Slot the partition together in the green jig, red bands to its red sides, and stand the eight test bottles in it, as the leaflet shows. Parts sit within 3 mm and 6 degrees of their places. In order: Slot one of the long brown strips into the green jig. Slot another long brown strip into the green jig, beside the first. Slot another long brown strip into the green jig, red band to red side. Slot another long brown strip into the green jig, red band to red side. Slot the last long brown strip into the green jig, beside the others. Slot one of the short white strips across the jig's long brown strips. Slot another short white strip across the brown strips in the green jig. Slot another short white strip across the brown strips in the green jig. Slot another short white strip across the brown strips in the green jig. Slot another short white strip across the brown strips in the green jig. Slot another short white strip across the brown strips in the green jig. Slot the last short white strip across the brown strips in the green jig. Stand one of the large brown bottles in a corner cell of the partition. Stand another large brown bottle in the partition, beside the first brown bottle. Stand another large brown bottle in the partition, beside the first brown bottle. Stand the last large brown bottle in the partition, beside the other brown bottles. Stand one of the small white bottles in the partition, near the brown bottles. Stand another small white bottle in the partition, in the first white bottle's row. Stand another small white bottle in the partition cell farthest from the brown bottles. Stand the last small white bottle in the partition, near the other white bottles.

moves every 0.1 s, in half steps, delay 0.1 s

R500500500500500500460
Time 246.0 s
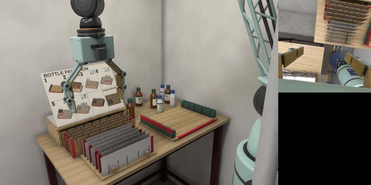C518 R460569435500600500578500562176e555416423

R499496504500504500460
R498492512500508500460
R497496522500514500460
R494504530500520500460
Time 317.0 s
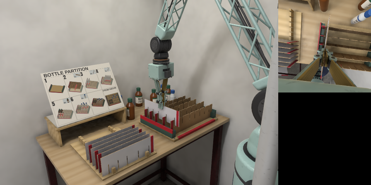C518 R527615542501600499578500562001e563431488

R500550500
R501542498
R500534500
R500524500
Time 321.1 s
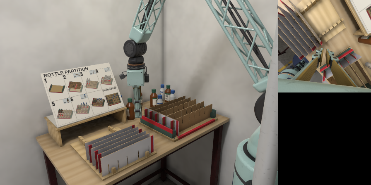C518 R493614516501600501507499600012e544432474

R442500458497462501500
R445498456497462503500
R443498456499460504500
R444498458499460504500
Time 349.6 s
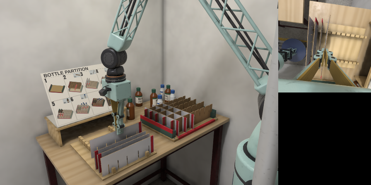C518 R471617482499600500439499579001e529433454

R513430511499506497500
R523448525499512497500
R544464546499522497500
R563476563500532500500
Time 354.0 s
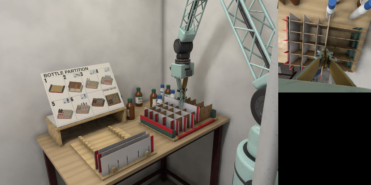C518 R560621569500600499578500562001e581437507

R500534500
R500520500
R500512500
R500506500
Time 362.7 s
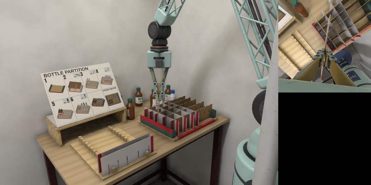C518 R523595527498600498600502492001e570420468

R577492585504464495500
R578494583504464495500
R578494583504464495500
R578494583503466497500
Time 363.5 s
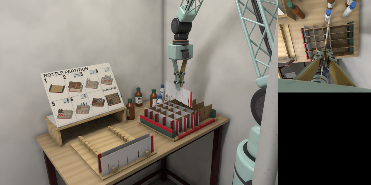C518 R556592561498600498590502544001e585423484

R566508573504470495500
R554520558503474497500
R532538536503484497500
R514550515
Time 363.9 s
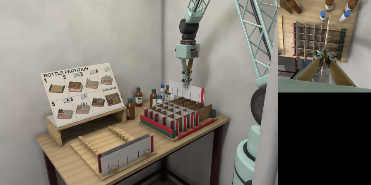C518 R569594575499600498579502561001e591427494

R501548503
R500538500
R498522499
hold
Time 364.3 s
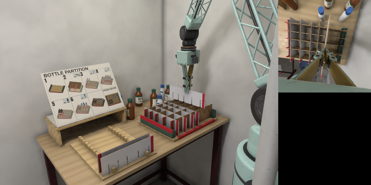C518 R570603576500600499578500562001e590431500

hold
hold
hold
R500508500
R500516500
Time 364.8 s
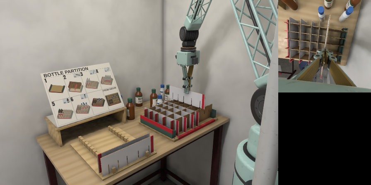C518 R570604576500600499578500562001e590431500

R500522500
R500524500
R500530500
R500538500
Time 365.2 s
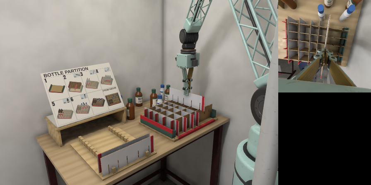C518 R570608576500600499578500562001e589433503

R500546500
R500550500
R500554500
R500550500
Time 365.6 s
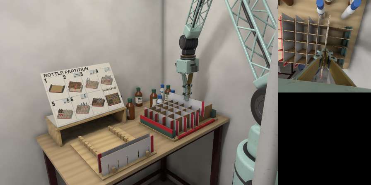C518 R570617576500600499578500562001e587437509

R500542500
R500534500
R501522498
R501514498
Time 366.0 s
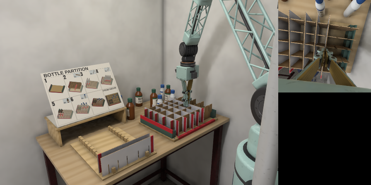C518 R570626576500600499578500562001e586442515

R500504500
R500502500
hold
hold
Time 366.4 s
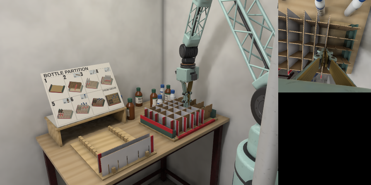C518 R570628576500600499578500562001e586443516

R500500500
hold
hold
hold
R500500500500500500510
R500500500500500500506
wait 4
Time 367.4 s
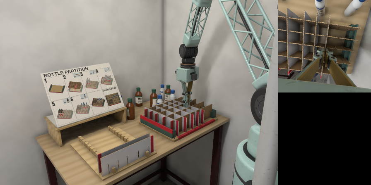C518 R570628576500600499578500562001e586443516

hold
hold
hold
hold
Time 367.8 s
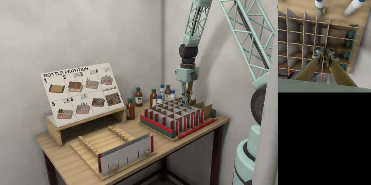C518 R570628576500600499578500562012e586443516

R500480500
R499460497
R492448491500502500500
R482454479500508500500
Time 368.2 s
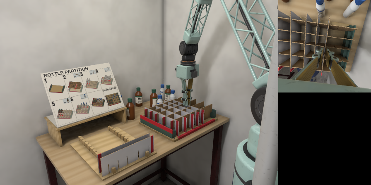C518 R570622576500600500578500562012e586441513

R462464456500518500500
R443476432500528500500
R430488418498534499500
R426494412498536499500
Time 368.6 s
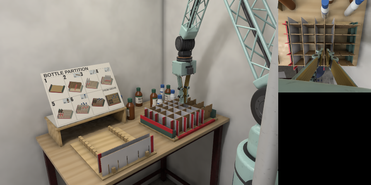C518 R560616565500600501587499549012e583434503

R426496412497536501500
R424498411497536501500
R424498411497536501500
R425500409497538503500
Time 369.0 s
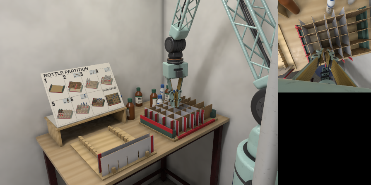C518 R545615547502600501597498524012e574430492

R427500410497538503500
R426498412497536503500
R422498411497536503500
R424498411494536504500
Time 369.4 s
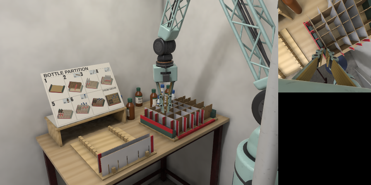C518 R529614528502600502600498497012e564427482

R425500409494536504500
R425500409496536505500
R424498411497536503500
R426498412495536503500
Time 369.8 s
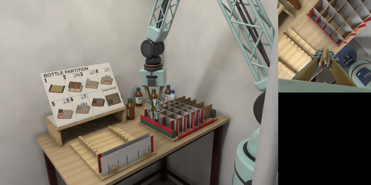C518 R513614509501600502596499471012e555426471

R424498411494536504500
R424500411496536505500
R425498409496536505500
R423500409495536503500
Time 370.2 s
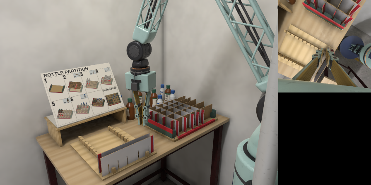C518 R497614491501600502584500446012e546426460

R422502411495536503500
R425506414494536504500
R438518427496530505500
R451528444496522505500
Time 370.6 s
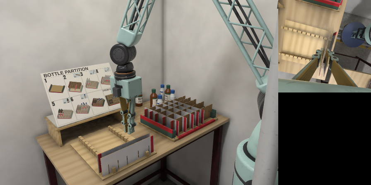C518 R482614473501600502567500426012e537428449

R471536467495512503500
R491532489
R499522502
hold
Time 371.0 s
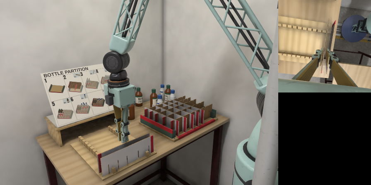C518 R477621467501600501562500421012e529432447

R500502500
hold
hold
hold
R500512500
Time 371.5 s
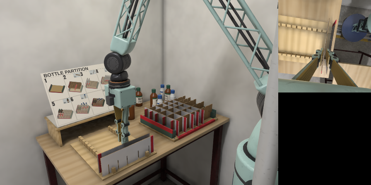C518 R477621467500600500562500421012e528432448

R500522500
R500530500
R500526500
R500524500
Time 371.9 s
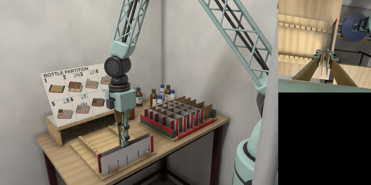C518 R477626467501600500562499421012e525435449

R500520500
hold
R500502500
hold
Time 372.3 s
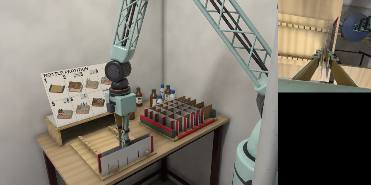C518 R477629467500600500562500421012e522437450

R498500499500500500488
R500500500
R500500500
hold
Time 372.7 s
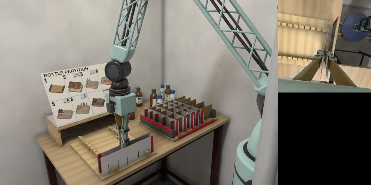C518 R477629467500600500562500421002e522437450

hold
hold
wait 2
R500488500
R500476500
